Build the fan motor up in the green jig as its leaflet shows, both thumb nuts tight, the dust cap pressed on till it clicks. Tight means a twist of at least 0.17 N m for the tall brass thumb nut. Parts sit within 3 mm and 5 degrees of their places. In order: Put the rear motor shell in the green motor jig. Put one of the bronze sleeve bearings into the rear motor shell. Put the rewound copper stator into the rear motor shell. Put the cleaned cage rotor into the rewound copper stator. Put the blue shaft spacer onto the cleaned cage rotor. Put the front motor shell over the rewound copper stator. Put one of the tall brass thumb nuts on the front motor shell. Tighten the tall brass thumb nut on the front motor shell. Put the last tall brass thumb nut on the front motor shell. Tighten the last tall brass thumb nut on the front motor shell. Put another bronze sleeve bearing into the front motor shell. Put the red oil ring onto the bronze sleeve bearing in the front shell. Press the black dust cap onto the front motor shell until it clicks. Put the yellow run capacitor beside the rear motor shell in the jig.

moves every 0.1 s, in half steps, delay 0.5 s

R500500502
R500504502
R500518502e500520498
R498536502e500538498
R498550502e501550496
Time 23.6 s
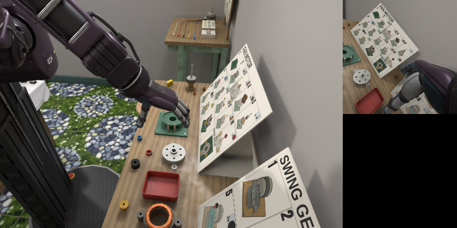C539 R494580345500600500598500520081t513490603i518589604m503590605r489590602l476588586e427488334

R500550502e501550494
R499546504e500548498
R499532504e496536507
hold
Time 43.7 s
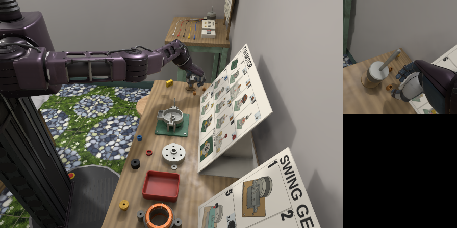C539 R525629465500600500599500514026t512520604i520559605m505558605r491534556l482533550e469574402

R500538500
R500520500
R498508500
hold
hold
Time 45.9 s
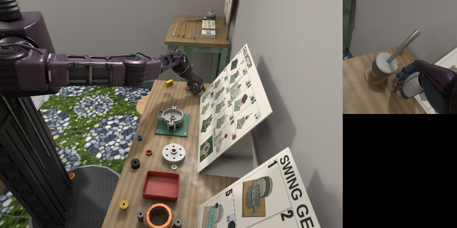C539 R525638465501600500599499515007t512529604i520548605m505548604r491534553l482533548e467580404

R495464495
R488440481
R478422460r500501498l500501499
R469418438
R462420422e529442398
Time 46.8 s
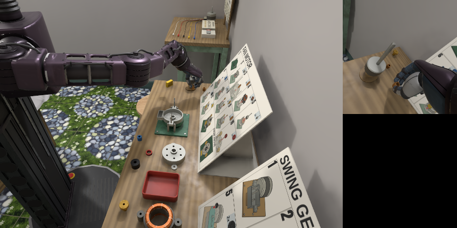C539 R523625460501600500599499515007t512529604i520548606m505548604r492534548l482534544e471574396

R449470397e474374414
R448482394i499495498m500497499r500501499l500501500e468420411
R453504408e474482414
R463526424
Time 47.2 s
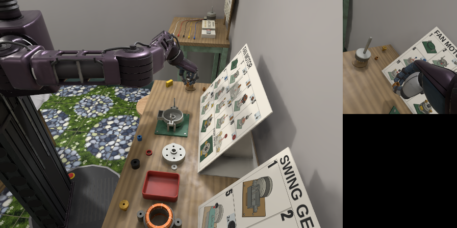C539 R514612442502600500599498515007t512529604i520548606m505548604r492534548l482534543e476561374

R474548449
R486566472
R494568490
R497558497
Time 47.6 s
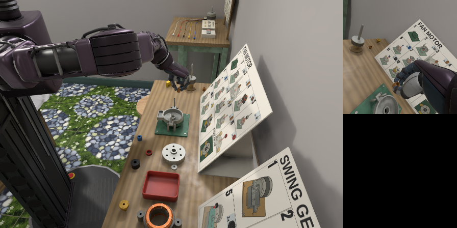C539 R504607422502600501599498515007t512529604i520547605m505548604r492535547l482535543e471544356

R498538502e505518505
hold
R498502502
hold
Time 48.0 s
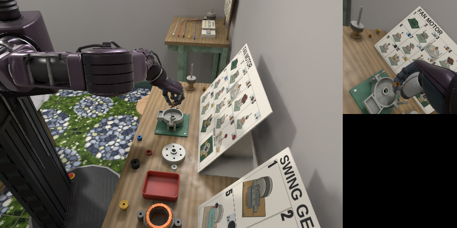C539 R500618412501600500599499515007t512529604i520547605m506548604r492535547l482535543e469548345

hold
hold
R498510502
R498518502
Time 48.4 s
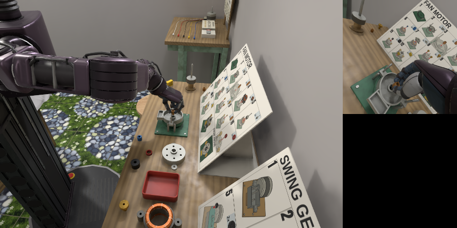C539 R500624412501600500599499515007t512529604i520547605m506548604r492535547l482535543e470553346

R500516502498500500500
R500508502
R498504502
hold
R496502501
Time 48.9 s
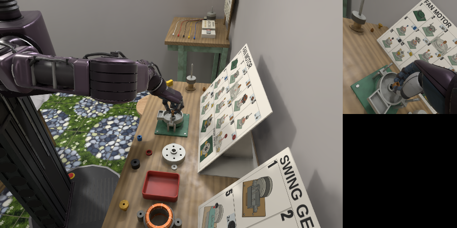C539 R500626412501600500599499515007t512529604i520547605m506548604r492535547l482535543e470554346

hold
R498502500
R498504500
R498508500
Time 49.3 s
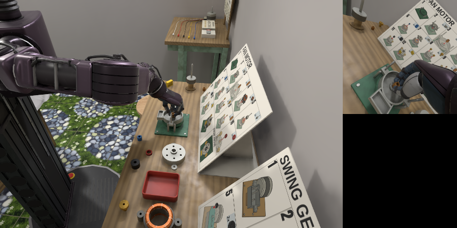C539 R500628412501600499599499515007t512529604i520547605m506548604r492535547l482535543e471555347

R498510502t502506499r500501500
R498510502
hold
R498504500
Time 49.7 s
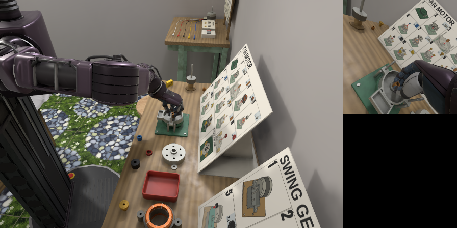C539 R500628412501600500599499515006t512529604i520547605m506548604r492535547l482535543e470555347

hold
hold
R498494500
R498488500
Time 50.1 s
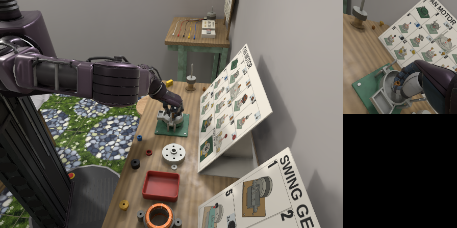C539 R500629412501600500599499515006t513529604i520548606m506548604r492536547l482535543e471556347

R498488500
hold
hold
hold
hold
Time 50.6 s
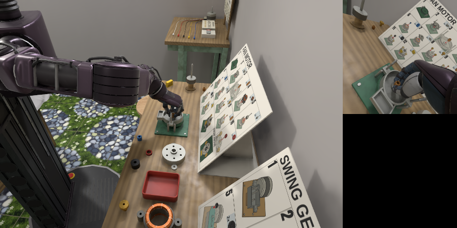C539 R500629412501600500599499515006t514529604i520548606m506548604r492536547l482535543e471556347

R498494500515500499500t500507498m499498500
R498490498527500500500
R499488494533500499500
R501490494531500499500e477512454
R500494498521500498500
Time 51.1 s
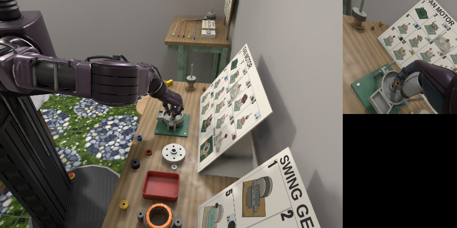C539 R500628412501600499599499515007t513529604i520548605m506548604r492536547l482535543e470555347

hold
hold
hold
hold
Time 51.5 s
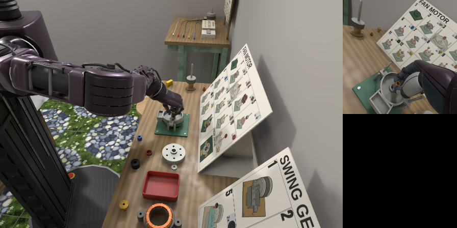C539 R500626411501599514599497514006t513529604i520548605m505548605r492536547l482535543e468558340

R498506502
R498514502
R498516502
R500512502
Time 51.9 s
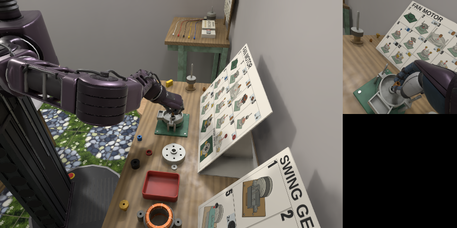C539 R500625411502597523599495514006t513529604i520547605m505548605r492536547l482535543e466559336

R500506502
R502502502t500506498
R499502504
R495502505
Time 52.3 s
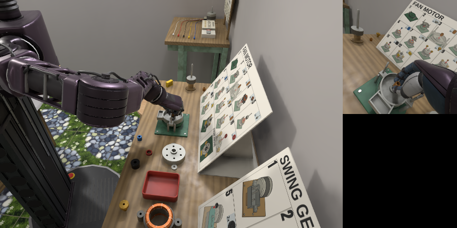C539 R500627411502597523599495514006t513529604i520547605m505548605r492536547l482535543e466560336

R493500503
R494500499
R498502498
R502502498
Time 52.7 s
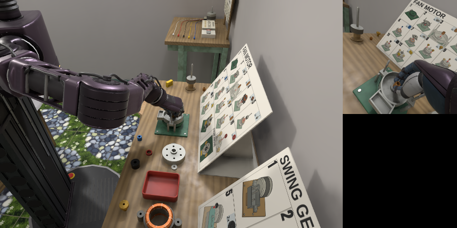C539 R501629411502597523599495514006t512529604i520547605m505548605r492536547l482535543e466561336

R502502500
R501502504
R497502505
R495502503
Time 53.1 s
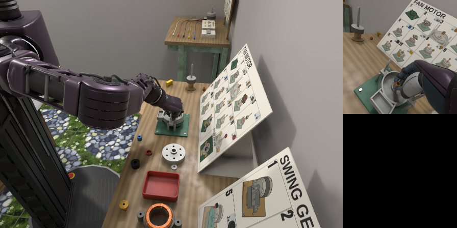C539 R500629412502597523599495514006t512529604i520547605m505548605r492536547l482535543e466561336

R496504501
R496504499
R498504500
R498506502
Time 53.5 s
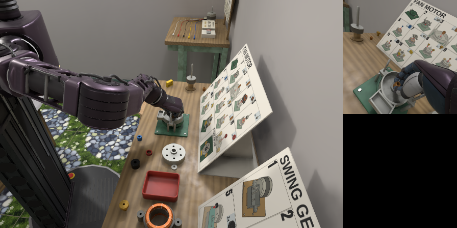C539 R501629412502597523599495514006t512528604i520547605m504547605r492536547l482535543e466561336

R498510502
R498514502t502508498
R498514502
hold
hold
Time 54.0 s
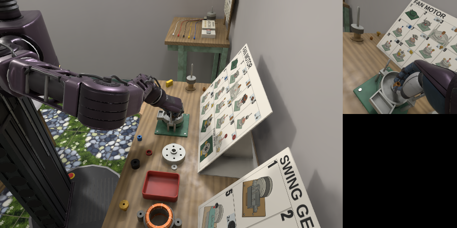C539 R500629412502597523599495514007t512528604i520547605m505548605r492536547l482535543e466561336

R498506502
R498500502
R498494502
R498488502
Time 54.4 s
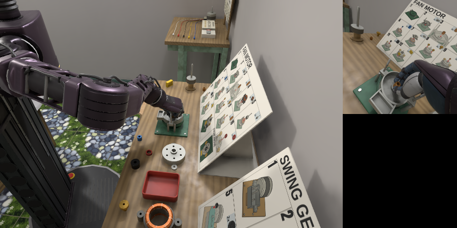C539 R501629412503597523599494514006t512528604i520547605m505548604r492536547l482535543e466562336

hold
hold
hold
R500498502
hold
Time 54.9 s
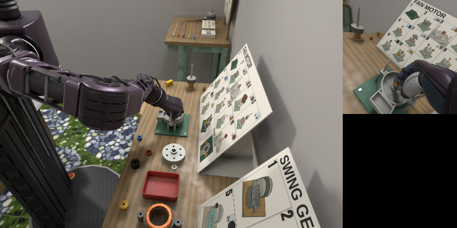C539 R500629411502597523599495514006t512529604i520547605m505548605r492536547l482535543e466561336

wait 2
R498502502
R500504500500500498500
hold
R502502500
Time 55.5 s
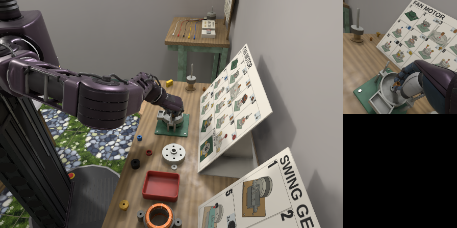C539 R501628412502597523599495514006t512529604i520547605m505548605r492536547l482535543e466561336

R499502504
R497502505
R495502503
R496502499
R498502498
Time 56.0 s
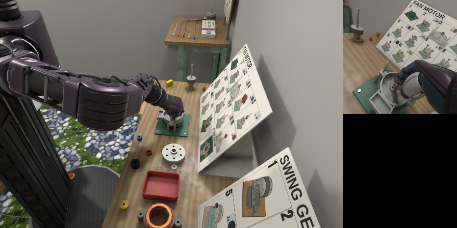C539 R501628411502597523599494514006t512529604i520547605m505548605r492536547l482535543e466561336

R500500498t501507498m501497498
R502500502
R501500504
R497502505
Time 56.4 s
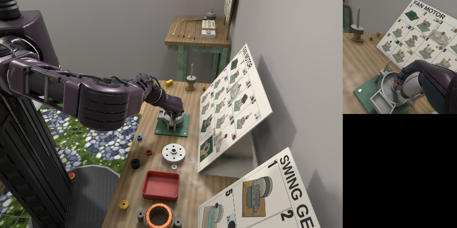C539 R501629412502597523599494514006t512529604i520547605m505548605r492536547l482535543e466562336

R495500503
R496500499t501506498m500499499
R497502497
R498502500e502494502
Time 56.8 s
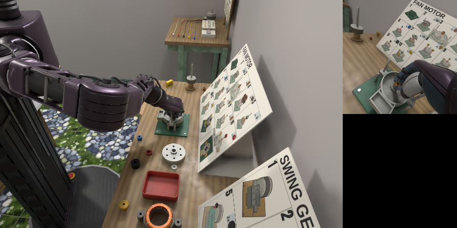C539 R501629411502597523599494514006t512529604i520547605m505548605r492536547l482535543e466562336

R500502502i499496499r500500501e503494505
R500506502t501507498
R500510502i499496498m499498500r499500500
hold
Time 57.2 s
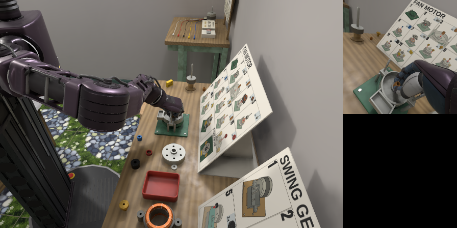C539 R501629411502597523599494514007t512528604i520547605m506548604r492536547l482535543e466562336

R498510502
hold
hold
R498504500
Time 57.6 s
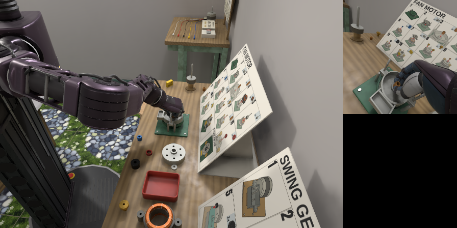C539 R501629411503597523599494514007t512528604i520547605m506548604r492536548l482535543e466561336

R500498500
R500492502
R498486502
R498488502
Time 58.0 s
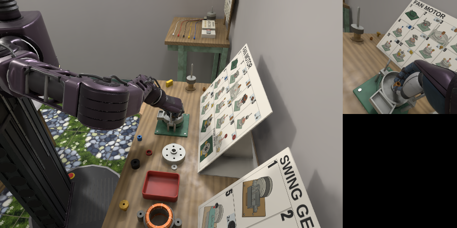C539 R501629412503597523599494514007t512528604i520547605m505548604r491536547l481535543e466562336

Rt502507498
R500498502
hold
hold
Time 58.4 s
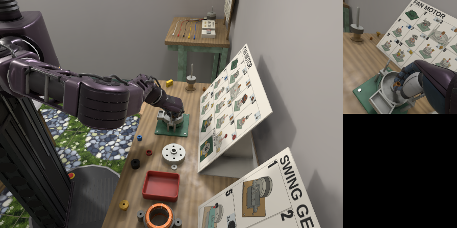C539 R501629411502597523599494514007t512528604i520547605m505548604r491536547l481535543e466561336

hold
R498494502493500496500
R497488503488502491500
R495486505484502488500
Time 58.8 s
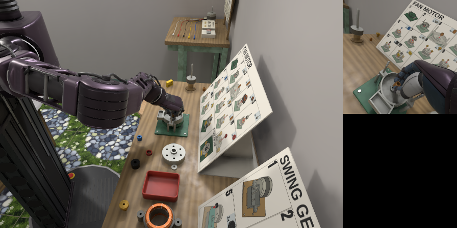C539 R501628411502597523599494514007t512528604i520547605m505548605r491536547l481535543e466560336

R494486507486500489500
R495492505
R495496503497500497500
hold
R498500502
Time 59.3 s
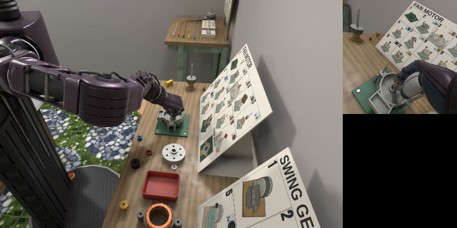C539 R501626411505598519599492514007t512528604i520547605m505548605r491536547l481535543e467560337

hold
hold
hold
R498506502
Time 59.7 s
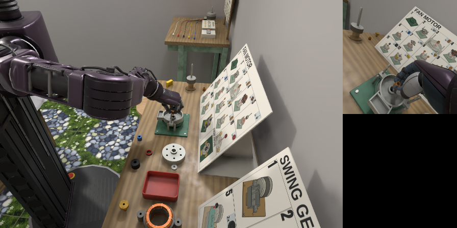C539 R500625412510599513598488514007t512528604i520547605m505548605r491536547l481535543e468558340

R498512502
R498514502
R500512502
hold
R500502502
hold
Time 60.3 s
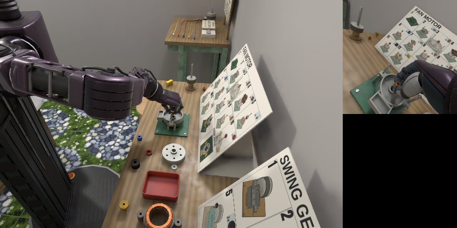C539 R500626412510599513598488514007t512528604i520547605m505548605r491536547l481535543e468559340

R495502503
hold
R496500499
R498500498
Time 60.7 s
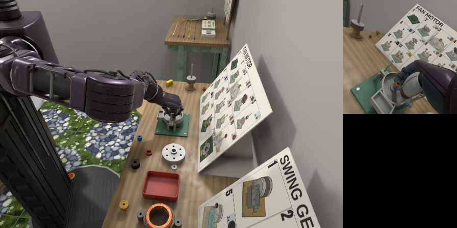C539 R500628412510599513598488514007t512528604i520547605m505548605r491536547l481535543e468561340

R500500498
R502500502
R501500504
R497502505t500507498
hold
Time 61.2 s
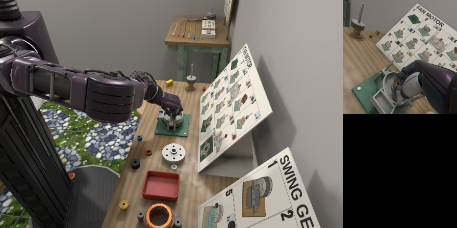C539 R500628412510599513598488514007t512528604i520547605m505548605r491536547l481535543e468561341

R494500501
R497500497
R498500500
R500502502e503496503
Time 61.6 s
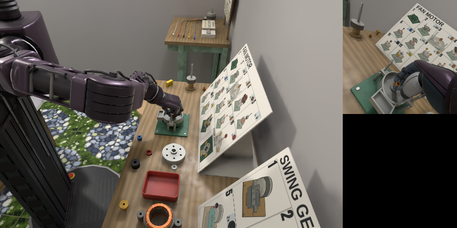C539 R500628412510599513598488514006t512529604i520547605m505548605r491536547l481535543e468561340

R499506504e503496507
R500508502
hold
hold
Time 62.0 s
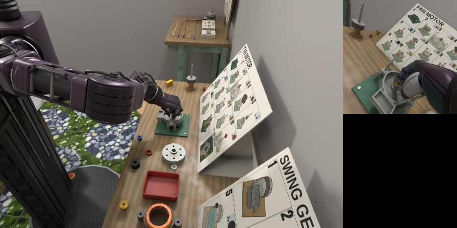C539 R500629412510599513598488514006t512529604i520547605m505548605r491536547l481535543e468561340

hold
R500508502
hold
hold
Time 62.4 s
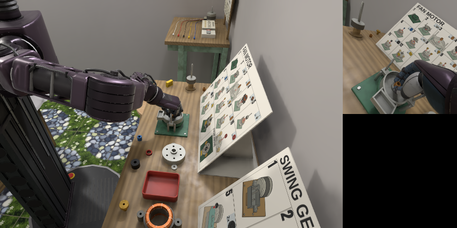C539 R500629412510599513598488514006t511529604i520547605m505548605r491536547l481535543e468561341

hold
Rt503507498m501497499
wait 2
R500504502
R502502502
R499502504
R497502503
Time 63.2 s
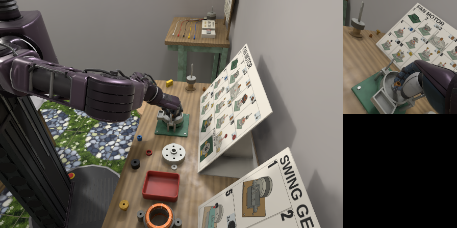C539 R500629412510599513598488514006t511529604i520547605m505548605r491536547l481535543e468561341

hold
R496502501
R496502499
R498502500
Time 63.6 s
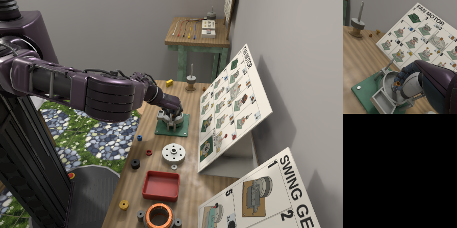C539 R500629412510599513598488514006t512529604i520547605m506548605r491536547l481535543e468561341

R500502500
R502502502
R499502504
hold
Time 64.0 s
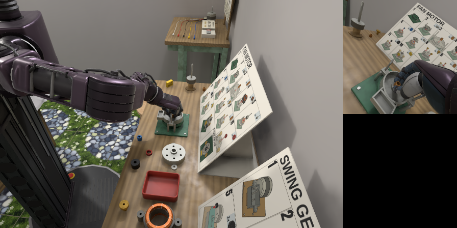C539 R500629412510599513598488514006t512529604i520547605m506548605r491536547l481535543e468561341

R497506503
R498508502
hold
hold
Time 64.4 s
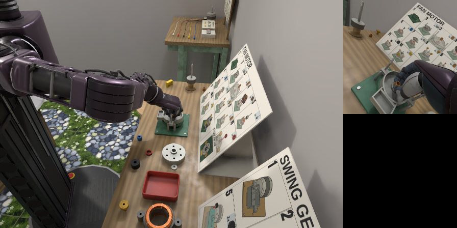C539 R500629412510599513598488514006t513529604i520547605m506548605r491536547l481535543e468561341

hold
R500506502
R500502502
hold
